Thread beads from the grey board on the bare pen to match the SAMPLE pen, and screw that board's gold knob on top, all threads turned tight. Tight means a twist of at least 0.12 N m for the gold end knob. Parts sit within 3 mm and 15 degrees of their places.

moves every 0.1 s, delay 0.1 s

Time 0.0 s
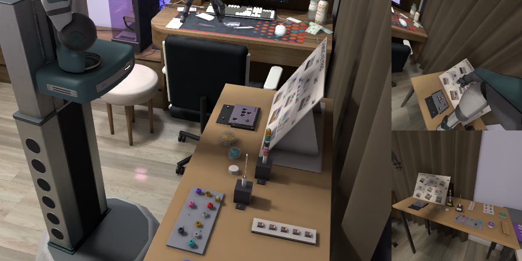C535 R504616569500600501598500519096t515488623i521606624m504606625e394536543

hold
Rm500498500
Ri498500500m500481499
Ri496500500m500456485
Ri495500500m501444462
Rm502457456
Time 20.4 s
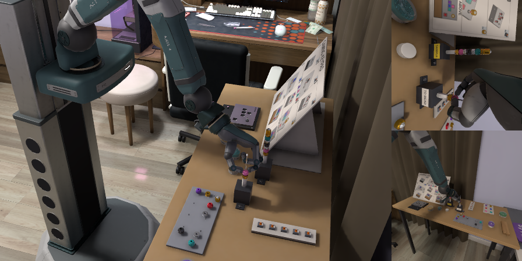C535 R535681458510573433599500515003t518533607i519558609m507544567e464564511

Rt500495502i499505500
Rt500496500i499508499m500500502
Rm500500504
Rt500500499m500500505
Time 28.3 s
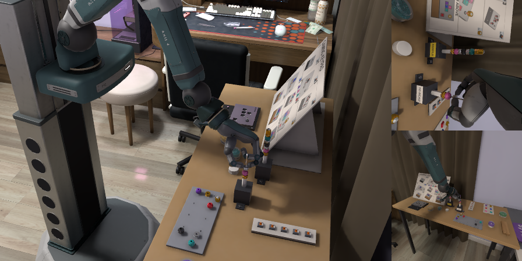C535 R534677457511571431599500516003t517533606i518558608m507543568e463561512

hold
hold
Rt500501500i500499499
Rt501500500i500499500
Rt500497501i500502500
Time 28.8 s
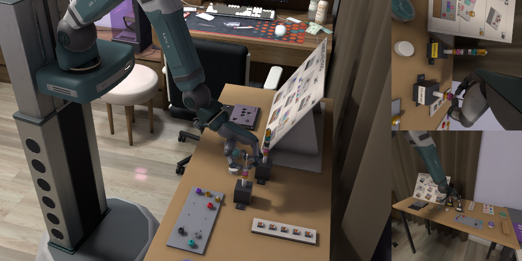C535 R534678457511571431599500516003t517533606i518558608m507543568e463562511

Rt500495500i500505500
Rt499495501i499506500m500500501
Rt500498500i499505500m500500503
Rm500500504
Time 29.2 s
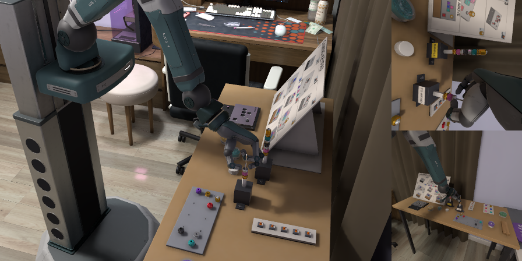C535 R534678457511571431599500516009t518529607i518563608m507543568e463562511

Rm500500504
Rm500500503
hold
hold
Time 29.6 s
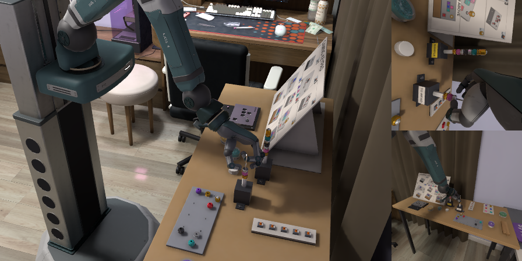C535 R534678457511571431599500516011t518529607i517565608m507543573e463562511

R499496508500499500500
R495492515500498500500
R484493513500500500500
R472498505500502500500
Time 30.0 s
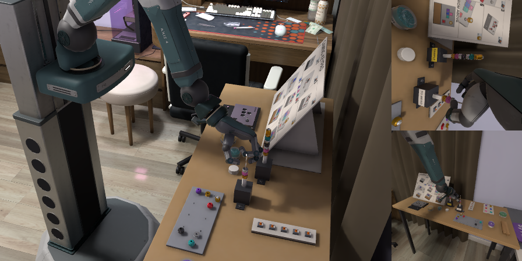C535 R533677461512571431598500518011t518529607i517565608m507543574e462560513

R465503490500505500500
R462506476500508500500
R462508468500510500500
R464510464500510500500
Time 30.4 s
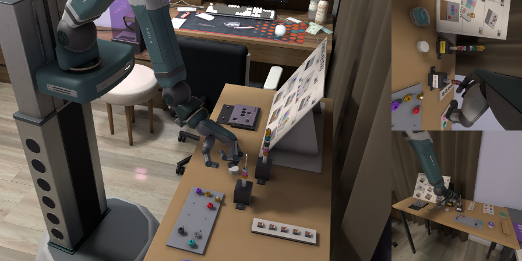C535 R517678456506571430600500508011t518529607i517565608m507543574e457557511

R466511463500510501500
R467511462500510500500
R468513461500510500500
R470516461500510500500
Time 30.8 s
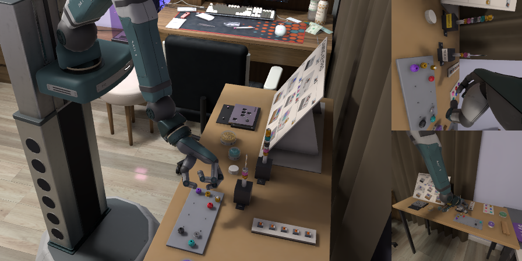C535 R503682440495571430600500493011t518529607i517565608m507543574e453560502

R474521465500508500500
R479524471499506500500
R487524483499504500500
R494521494
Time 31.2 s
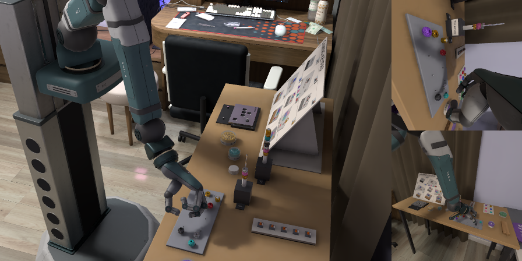C535 R493691427488571431598500482011t518529607i517565608m507543574e452568492

R498512499
hold
hold
hold
R500506500
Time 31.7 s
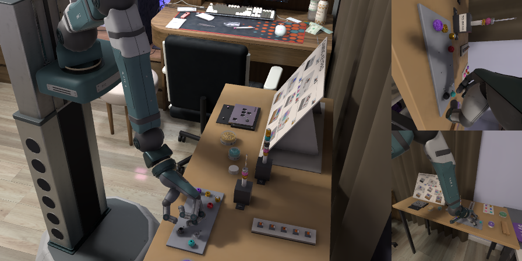C535 R492696425487571431598500481011t518529607i517565608m507543574e453573488

R500512500
R500513500
R501511500
R501507501
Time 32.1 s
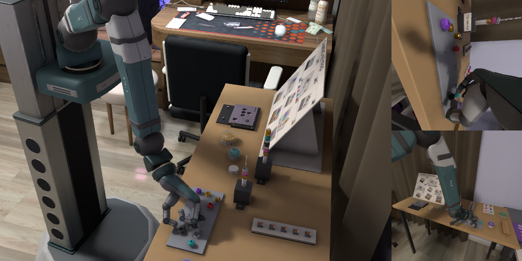C535 R492700425487571431598500481011t518529607i517565608m507543574e454576487

R500502500
hold
R500500500
Rt500505500i501495500
hold
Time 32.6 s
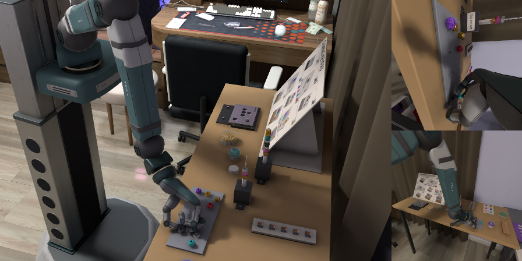C535 R492702425487571431598500481010t518529607i517565608m507543574e454578486

Ri501495500
Rt500502500i500495500
Ri500495500
Rt500499500i500499500
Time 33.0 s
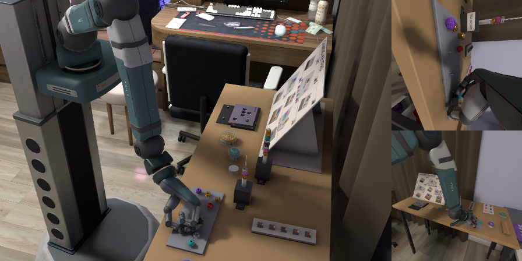C535 R492702425487571431598500481003t518533607i518559608m507543574e455578486

Rt500500498i500499498
Rt501502497i501497497m500500497
Rt500504498i501495498
Rm500500497
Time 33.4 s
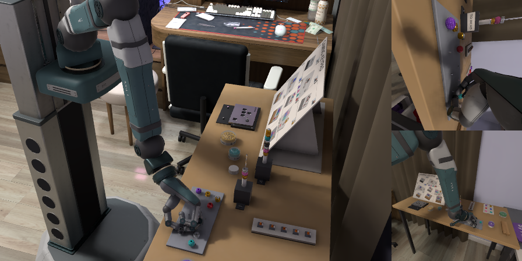C535 R492702425487571431598500481003t518533606i518558607m507543572e454578486

Rt500502500i501496500m500500497
Ri500497499m500500497
hold
R500500500i500497498
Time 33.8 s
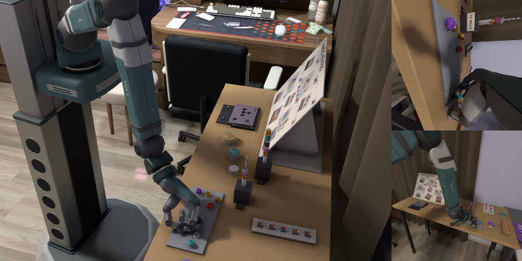C535 R492702425487571431598500481003t518533607i518558608m507543568e454578486

R500493500
R501485501
R505474504500499500500
R510467508500497501500
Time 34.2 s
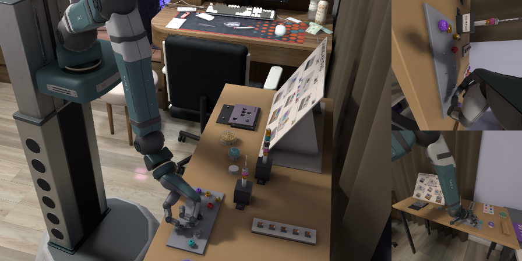C535 R492698426487571431598500481003t518533607i518558608m507543568e454575487

R517464513500496501500
R523464517500495500500
R526466520500494500500
R528469521500493500500
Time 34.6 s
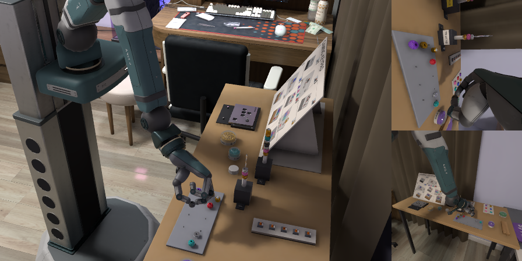C535 R501682432492571430599500489003t518533607i518558608m507543568e452563497

R530471523500493500500
R531472524500492500500
R532474525500492500500
R533475525501492500500
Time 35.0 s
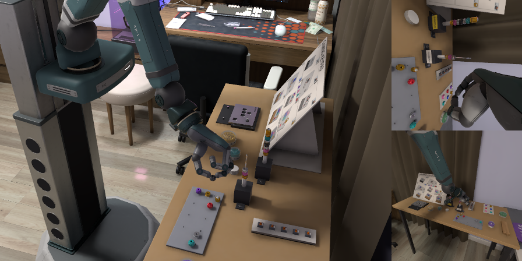C535 R512671441499571429600500498003t518533607i518558608m507543568e451555507

R534477525501492500500
R534480526500492500500
R531485525500493499500
R527492521500494499500
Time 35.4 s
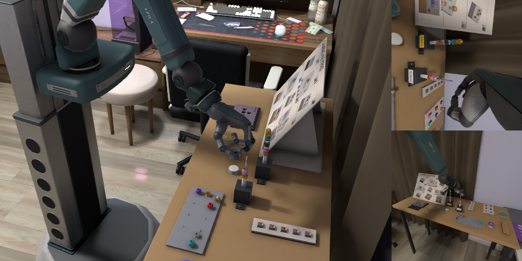C535 R528660453508571430599500512003t518533607i518558608m507543568e451551516

R517504513500496500500
R508511506
R502509502
hold
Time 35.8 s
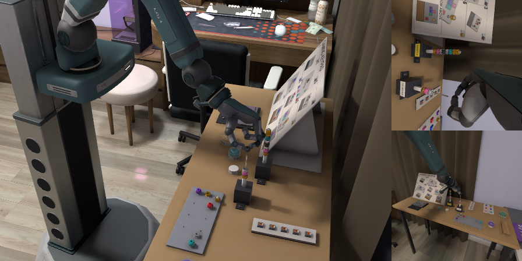C535 R534661457511571430599500516003t518533607i518558608m507543568e454552517

hold
hold
R501503500
R501507500
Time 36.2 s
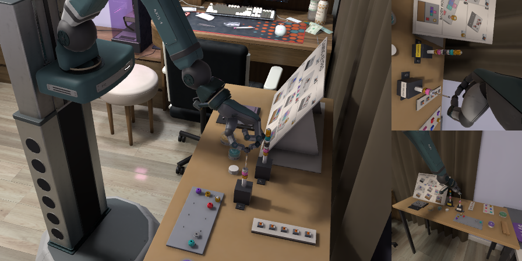C535 R534662458511571430599500516003t518533607i518558608m507543568e455552517

R500509500
R500511500
R500517500
R501522500
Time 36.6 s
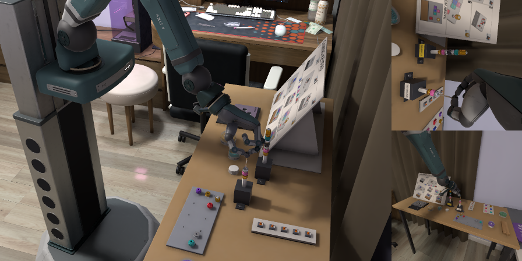C535 R534666458511571430599500516003t518533607i518558608m507543568e457554516

R501523500
R501519500
R500510501
R500503501
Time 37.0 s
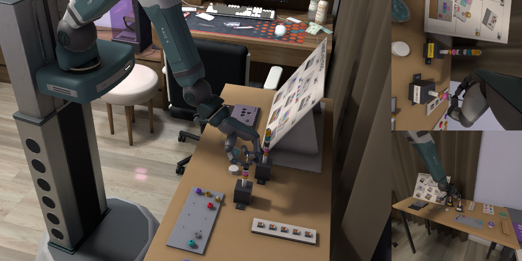C535 R535675458512571431599500516003t518533607i518558608m507543568e462560513

R500500500500500500500
R500500500
Ri501498499
Rt500501500i500499500
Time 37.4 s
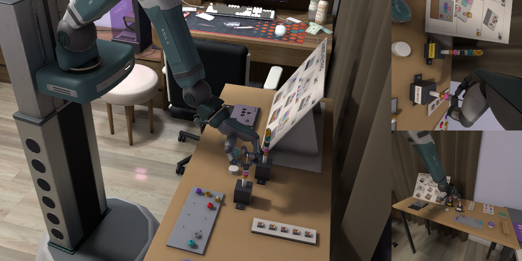C535 R535676458512571431599500517003t518533607i518558608m507543568e462560512

Rt500499500i500501500
Rt500496501i499503500
Rt500494501i499506499
Rt500496500i499507500m500500503
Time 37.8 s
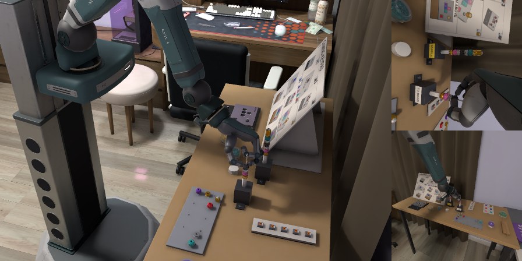C535 R535676458512571431599500517006t518531607i518559608m507543568e462560512

Rt500499499m500500505
hold
Rm499500503
Rm499500502
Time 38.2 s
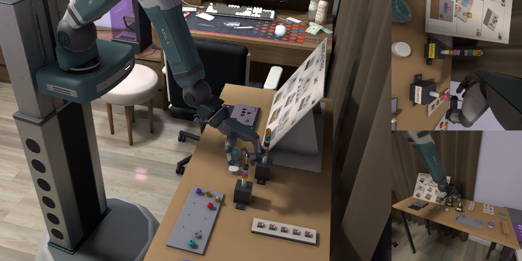C535 R535676458512571431599500517011t518528607i517565608m506543573e462560512

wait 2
R498496509500499500500
R495492517500498500500
R484493520
R472499516
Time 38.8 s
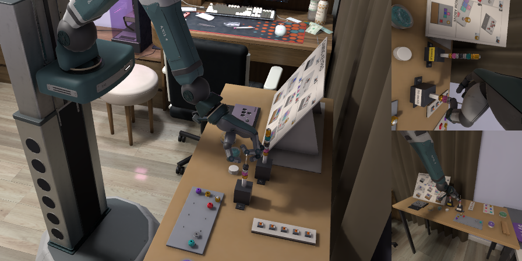C535 R534674461513571431598500518011t518528607i517566608m506543574e461558514

R465506498500504500500
R464510477500508500500
R468513464500509500500
R473513458499510500500
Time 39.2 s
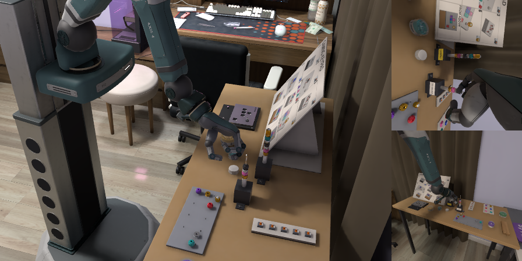C535 R522675463510571430599500514011t518528607i517566608m506543574e457556513

R476513455499510500500
R478515455500509501500
R480516454500509501500
R482517454499508500500
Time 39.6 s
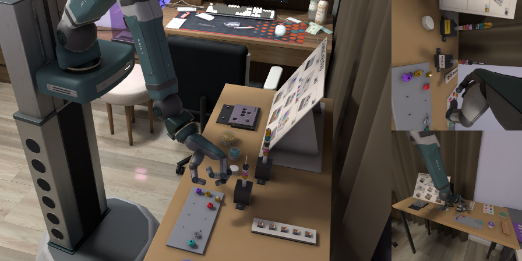C535 R510681445500570429600500500011t518528607i517566608m506543574e455561503

R485521459499507500500
R488525466499506500500
R492525479
R496521492500501500500
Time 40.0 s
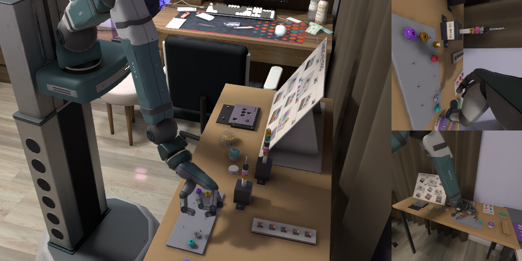C535 R503691424491570429599500487011t518528607i517566608m506543574e455571492

R499512499
hold
hold
R500500500500500500500
